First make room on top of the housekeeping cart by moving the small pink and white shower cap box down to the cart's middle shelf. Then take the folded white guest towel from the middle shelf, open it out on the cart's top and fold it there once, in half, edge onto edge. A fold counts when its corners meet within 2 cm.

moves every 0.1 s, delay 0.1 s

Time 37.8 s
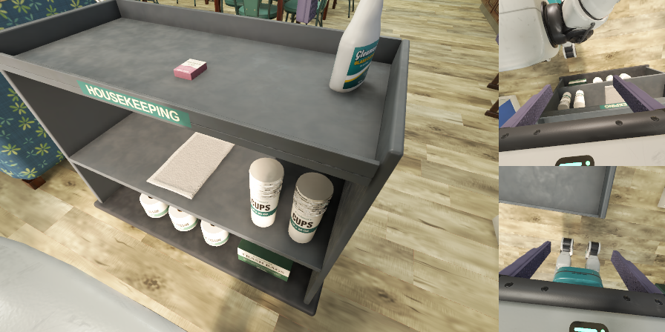C546 R528515299500600500590500457128e559467234 L460502282500600500410500543128e400471253

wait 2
L498499502500498499500
L496499505501494497500
L493498508502491496500
L490498511502488495500
L488497514502485493500
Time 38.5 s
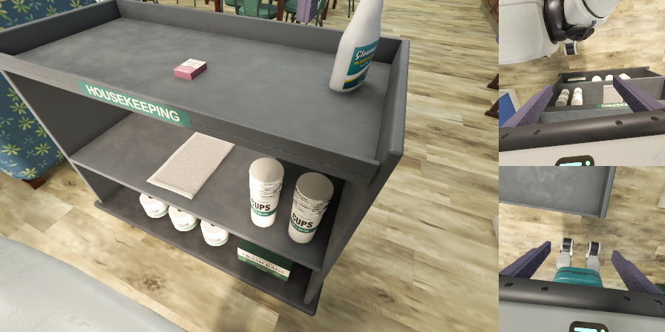C546 R528515299500600500590500457128e559467234 L458502284504600502407503535128e398473252

L484497517503481491500
L481498520503478489500
L478499522501476488500
L475501525500474487500
L472503527499472485500e478525494
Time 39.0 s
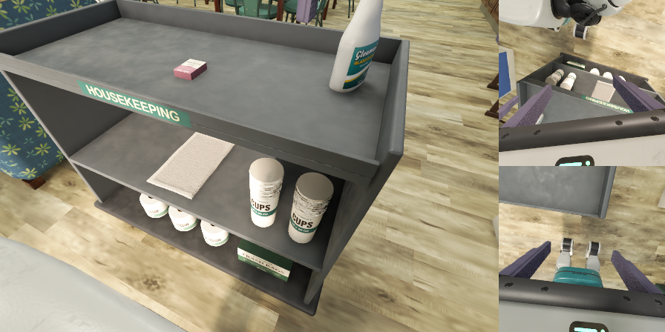C546 R528515299500600500590500457128e559467234 L449500293520597510402521499128e388481250

L470506529498470484500e478528495
L469509530496470484500e478530500
L469513532494470483500e479533504
L471518535492469482500e480535506
L474523536489470482500e483536510
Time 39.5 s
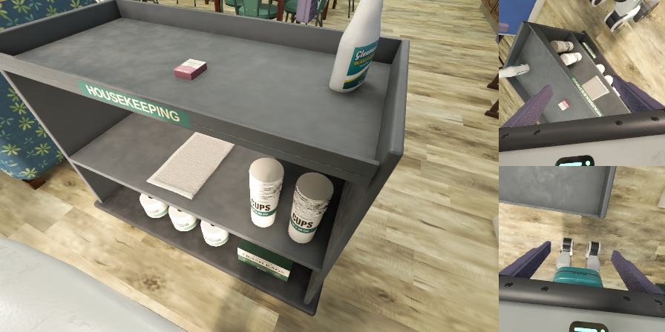C546 R528515299500600500590500457128e559467234 L432505310542588521429546447128e376497250

L478526537487471483500e486536514
L483530539486472483500e489535518
L490533540485473484500e491536519
L497534540484475486500e495533524
L505534540483477488500e499529528
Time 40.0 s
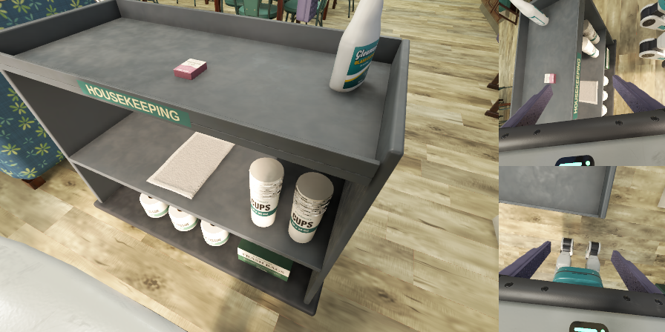C546 R528515299500600500590500457128e559467234 L421520331557577527486542410128e369518258

L512534540483478489500e502526530
L518533539483479491500e505522532
L523530537484481493500e508516534
L527527535485482496500e510511533
L530523533487482497500e512507532
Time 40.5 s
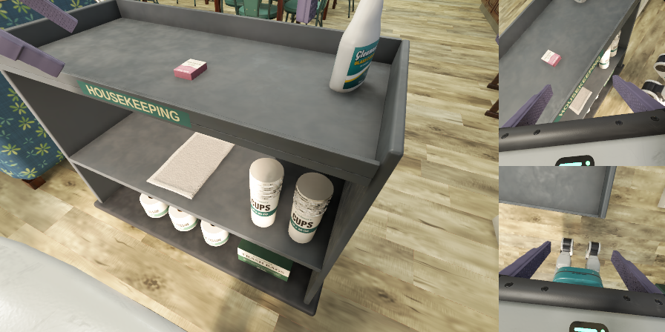C546 R528515299500600500590500457128e559467233 L429538352562574527530510405128e370531275

L531519531489483499500e514503530
L530515529491484500500e516500529
Re501499500 L529512527492484501500e515494526
L527508524494484502500e516490522
L527504525496483503500e517486522
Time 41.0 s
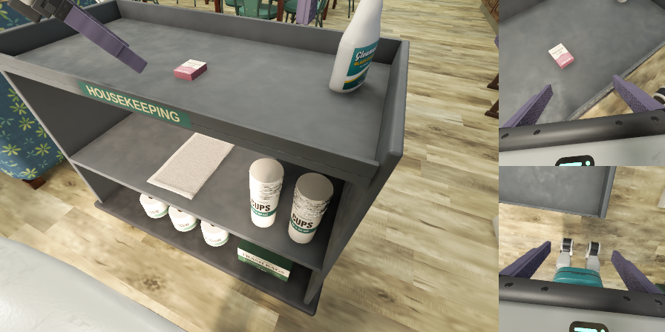C546 R528515299500600500590500457128e559467233 L445549369555579528557490418128e378533292

L523502522498485503500e516485519
L517500519499487503500e513485513
L514498517501488503500e512485511
L511496516502489503500e511486509
L509495514502490502500e510486507
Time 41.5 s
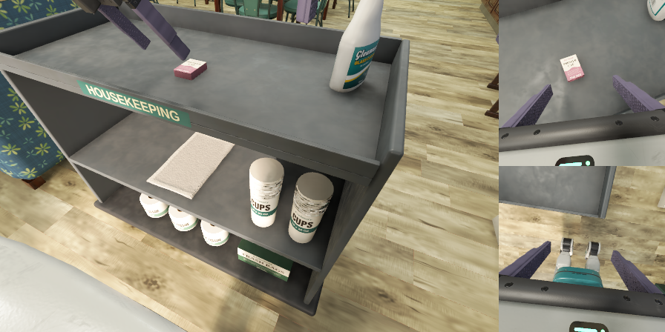C546 R528515299500600500590500457128e559467234 L457549381540583538578491438128e387524301

L507495512502491502500e508489505
L505495509502492502500e507490504
L503495508502494501500e505491502
L502495506502496501500e503492500
L500498504501497501500
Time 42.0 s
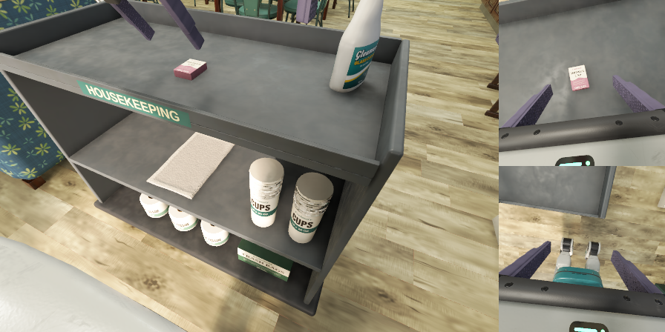C546 R528515299500600500590500457128e559467234 L460546386531583546587496450128e391518304

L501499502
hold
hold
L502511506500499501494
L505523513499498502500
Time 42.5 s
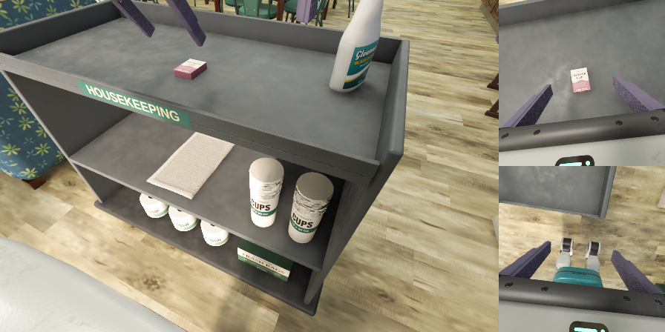C546 R528515299500600500590500457128e559467234 L460545388529583549588497453128e392516305

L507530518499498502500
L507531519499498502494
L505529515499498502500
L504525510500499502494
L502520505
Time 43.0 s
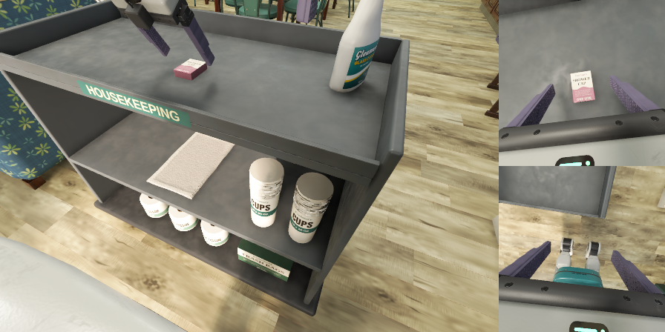C546 R528515299500600500590500457128e559467233 L463560396523585547590499457117e398518310

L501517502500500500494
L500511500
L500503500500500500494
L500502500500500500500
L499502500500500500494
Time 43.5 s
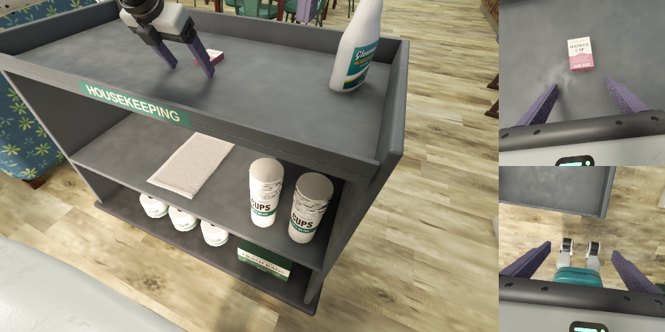C546 R528515299500600500590500457128e559467234 L464567398523585548590500457100e398520311

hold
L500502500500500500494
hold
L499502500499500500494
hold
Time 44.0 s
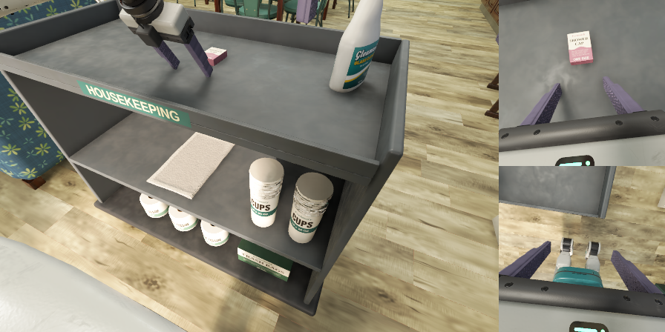C546 R528515299500600500590500457128e559467234 L464567398523584548590500457088e398520311

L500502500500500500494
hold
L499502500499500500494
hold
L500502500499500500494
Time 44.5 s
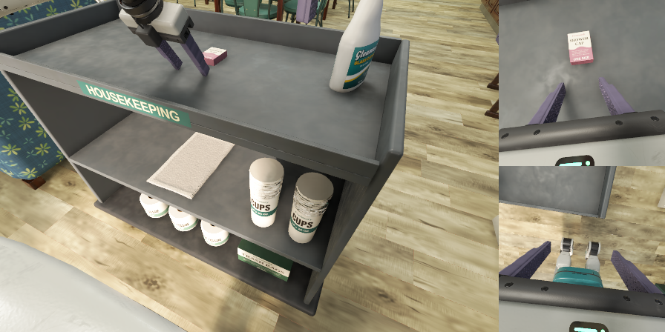C546 R528515299500600500590500457128e559467234 L464567398523585548590500457070e398520311

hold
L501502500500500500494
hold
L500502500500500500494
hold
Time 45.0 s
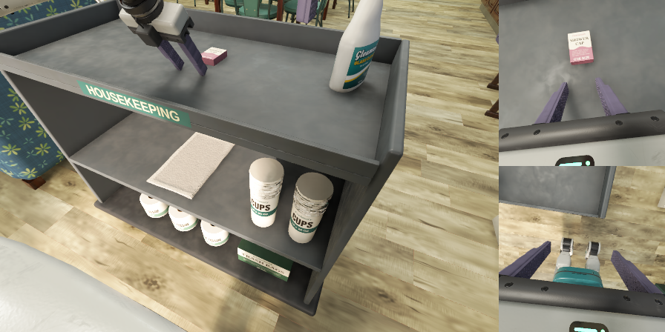C546 R528515299500600500590500457128e559467234 L464567398523585548590500457058e398520311

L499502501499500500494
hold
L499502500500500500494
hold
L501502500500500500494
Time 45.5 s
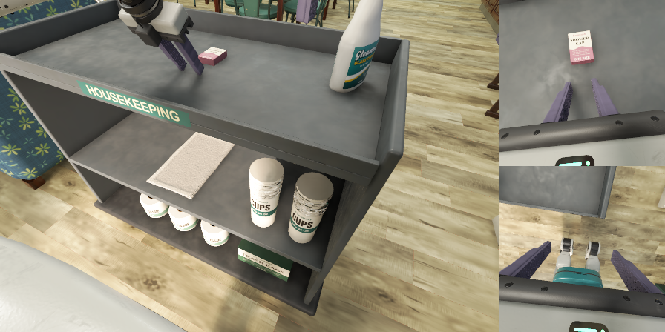C546 R528515299500600500590500457128e559467234 L464567398523585548590500457041e398520311

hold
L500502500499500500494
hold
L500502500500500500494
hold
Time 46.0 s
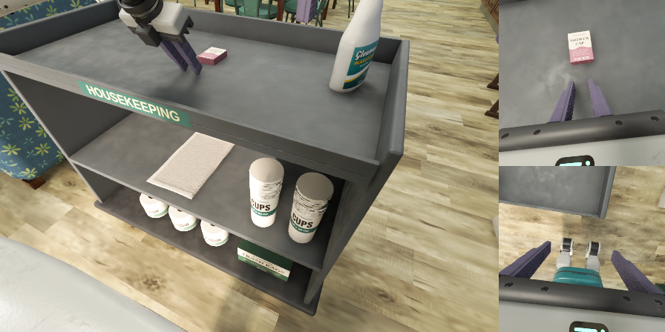C546 R528515299500600500590500457128e559467234 L464567398523585548590500457029e398520311

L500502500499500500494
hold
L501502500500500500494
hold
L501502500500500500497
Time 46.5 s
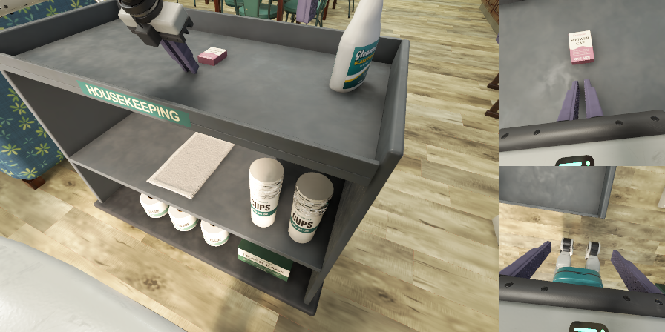C546 R528515299500600500590500457128e559467234 L464567398523585548590500457011e398520311

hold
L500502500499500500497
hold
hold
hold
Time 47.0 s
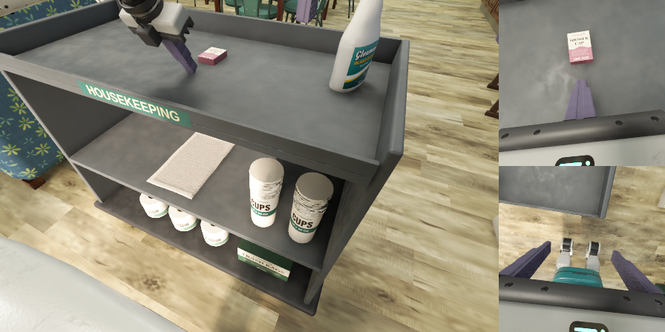C546 R528515299500600500590500457128e559467234 L464567398523585548590500457000e398520311

L501497504500500500531
L503492507500500500540
L505488508500500500540
L504489508500500500540
L505491510500500500540
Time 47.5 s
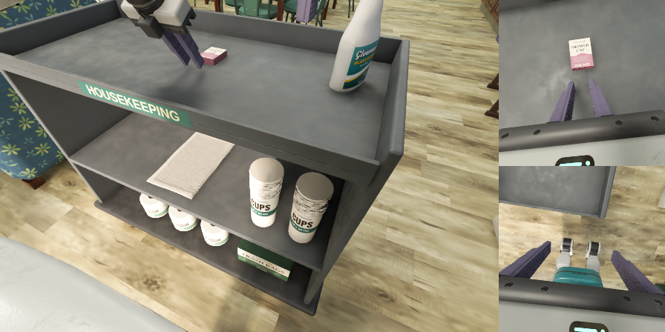C546 R528515299500600500590500457128e559467234 L466564401523585547590499457040e401519312

L508493514500500500532e515492507
L514495523
L519498531
L519504531
L515509525
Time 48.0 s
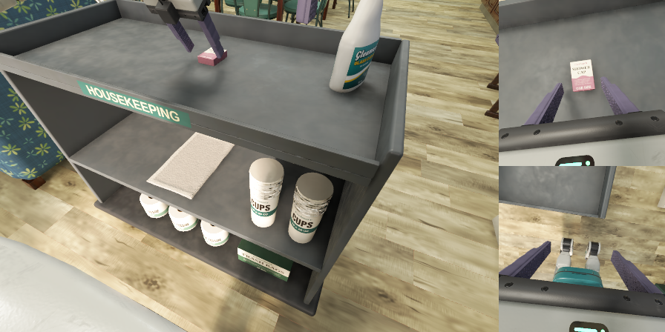C546 R528515299501600500590500457128e559467233 L473562412523585547590499457080e413516318

L509514515
L503516506
L500511502501500500500
hold
hold
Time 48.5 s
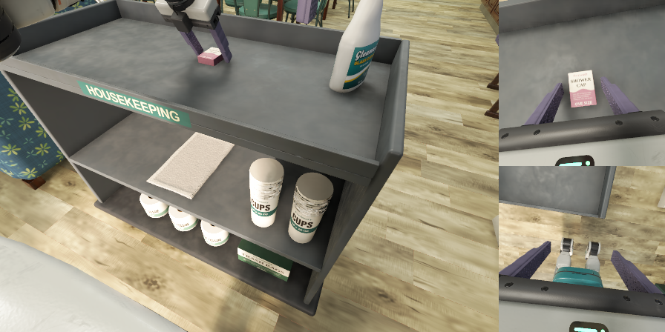C546 R528515299500600500590500457128e559467234 L476567418523585548590500457080e421518322

L500502500500500500494
hold
hold
hold
L500502500500500500494
hold
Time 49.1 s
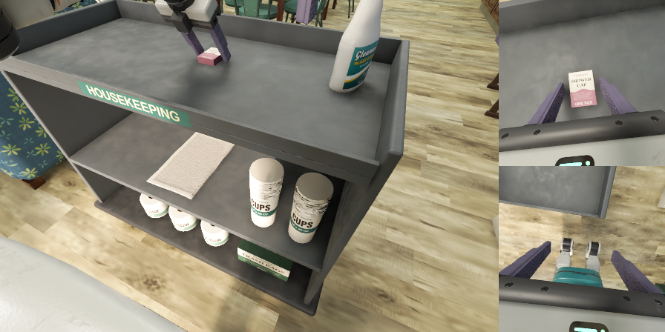C546 R528515299500600500590500457128e559467234 L476567418523585548590500457074e421518322

L500502500499500500494
hold
L501502500500501500494
hold
L500502500500500500494
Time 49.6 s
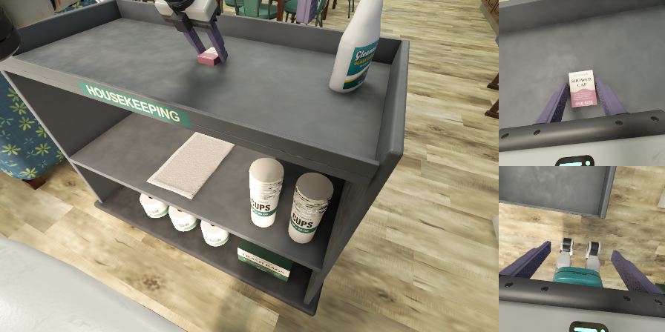C546 R528515299500600500590500457128e559467234 L476567418523585548590500456056e421518322

hold
L501502500499500500494
hold
L501502500500500500494
hold
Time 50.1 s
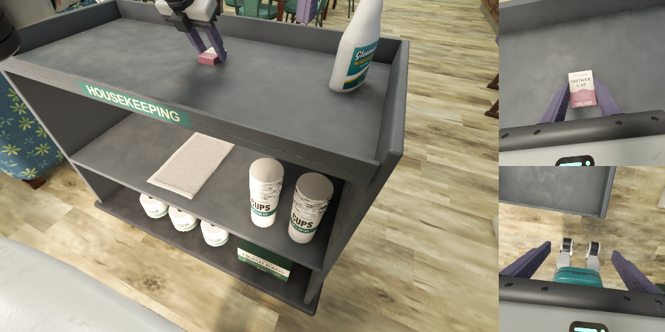C546 R528515299500600500590500457128e559467234 L476567418523585548590500456049e421518322

L500502499
hold
hold
L499487497
L497472493
L491461485499498500500
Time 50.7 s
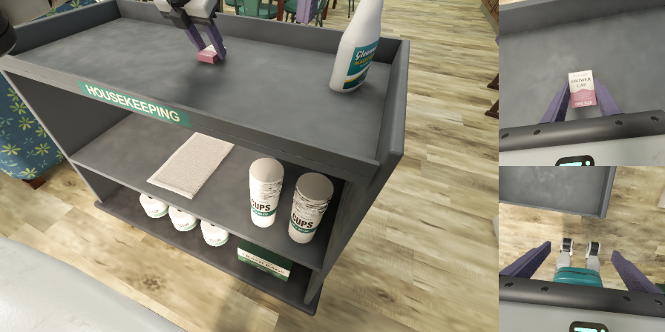C546 R528515299500600500590500457128e559467233 L475564417523585548590500456049e421518322

L485463475497497501500
L478476464495495502500
L474490456494493502500e467493482
L471497453494492501500e465495480
L471498453493492501500
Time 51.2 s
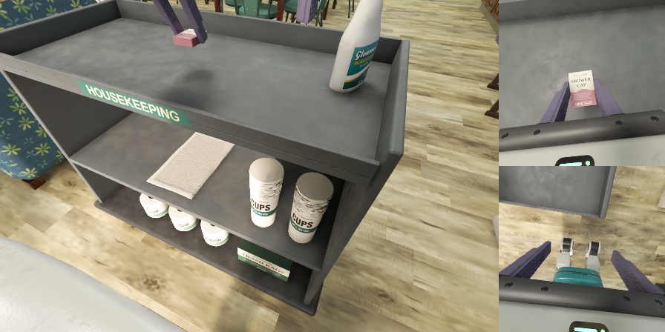C546 R528515299500600500590500457128e559467234 L465550399517588545594499465049e409511315

L472499452493492502500
L471499452493491502500
L471498452493491502500
L471498452493492502500
L472498452493492502500
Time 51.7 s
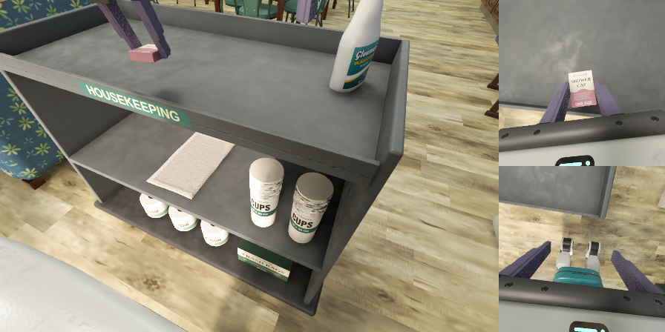C546 R528515299500600500590500457128e559467234 L449549373509593537598499480049e392514304

L472500452492492501500
L472508454492492502500
L474518457493492502500
L480532467495495501500
L486544479
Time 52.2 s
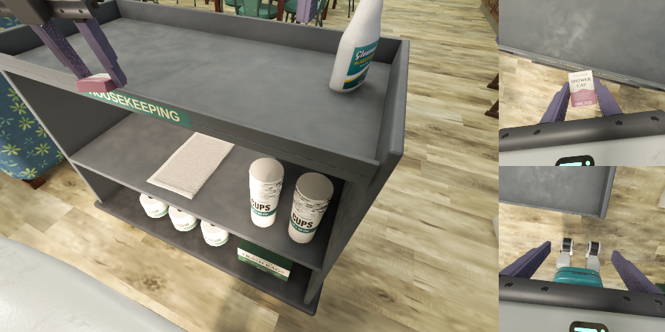C546 R528515299500600500590500457128e559467234 L435554349502596528600500495049e381524294

L490551488
L493552492
L494552493e491524480
L495552494e492523480
L498552494e494517483
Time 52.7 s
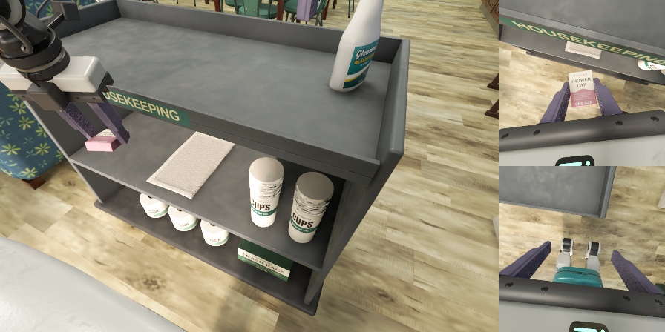C546 R528514299500600500590500457128e559467234 L430581343501597526600500496049e373538283

L502552493501499500500e495512485
L505552493505499500500
L509550494510500499500
L513548494512500499500e496493491
L517547495512500499500e501482508
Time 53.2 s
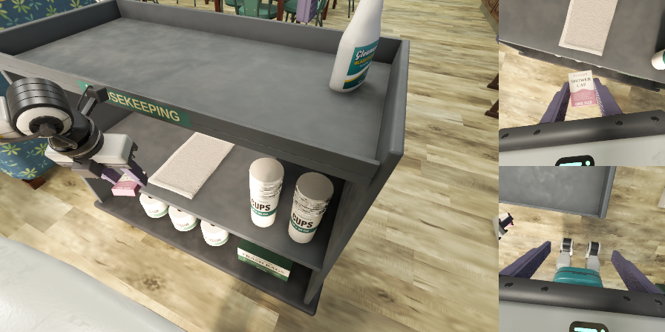C546 R528515299500600500590500457128e559467234 L432611340501594535600500497049e370545274

L522546498512501500500e509483528
L525543503512501499500
Re499500500 L530539510508501499500e530499555
L534536517505500499500e537511555
L539532523502500499500
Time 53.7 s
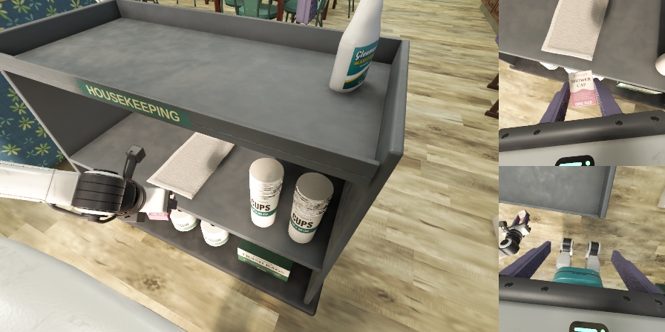C546 R528515299500600500590500457128e559467234 L446634342502586552600501495049e378539291

L539524529
L537518533
L535517533
L529516528e533508521
L521515521
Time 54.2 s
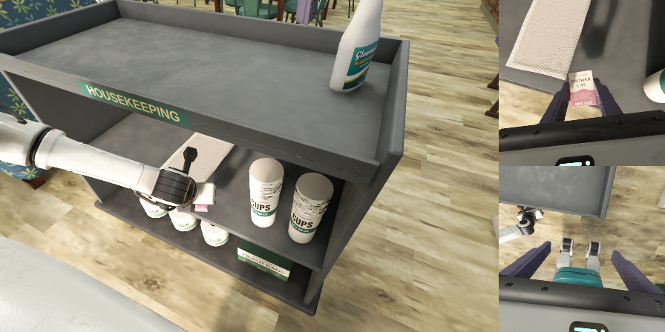C546 R528515299500600500590500457128e559467233 L466647358502585553600500496049e401547314

L514515515
L508516510
L505516508
L503515506500500500523
L501509503
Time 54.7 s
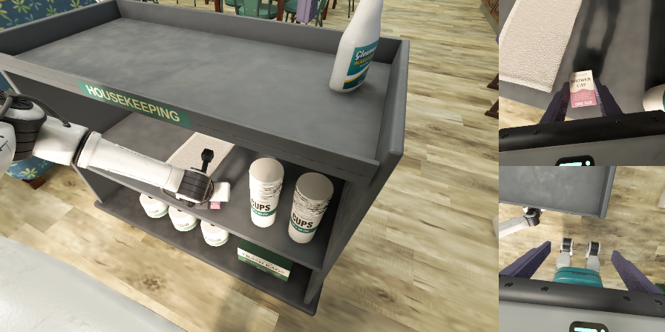C546 R528515299500600500590500457128e559467233 L472656365502585553600500496049e412552319

hold
L500501500
hold
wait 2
L500503500
L500505500
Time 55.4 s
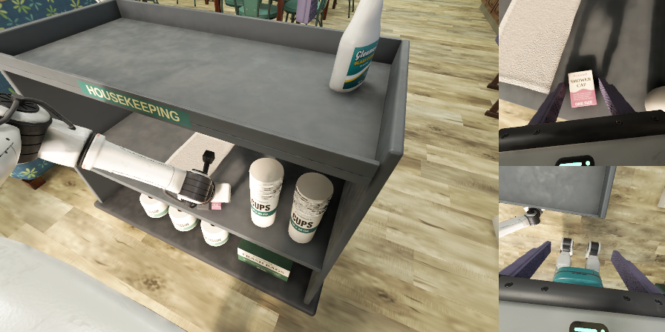C546 R528515299500600500590500457128e559467234 L472657365502585553600500496071e413553319

L500506500
hold
hold
L498493496
L495481493e489487498
L491473495501498500500e486483497
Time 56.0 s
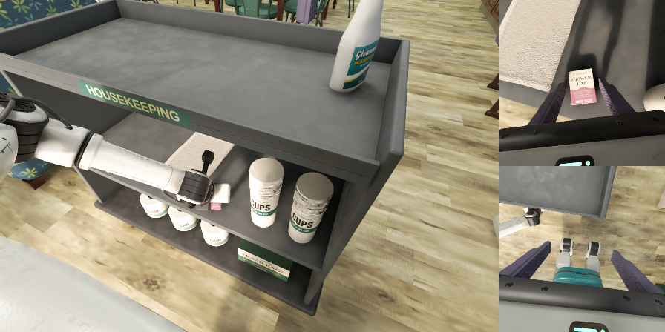C546 R528515299500600500590500457128e559467233 L472655364502585553600500495072e412553318

L487475496502495500500
L481483499503490501500
L477490503504486502500
L474496504504484502500
L473498504505484502494
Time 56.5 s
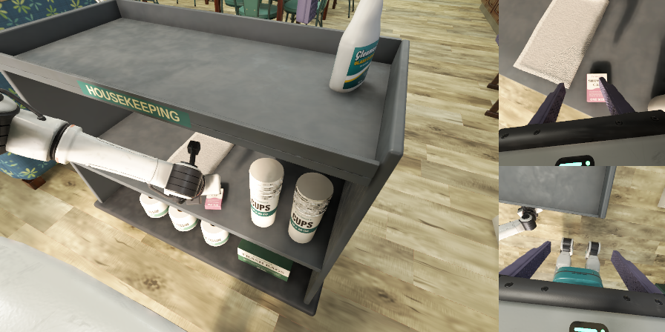C546 R528515299500600500590500457128e559467233 L462645363492582556599501512072e406548317

L472498505505484502500
L472498505505484502489
L472498504505484502500e502501501
L473498503505484502500
L473497503505484502500
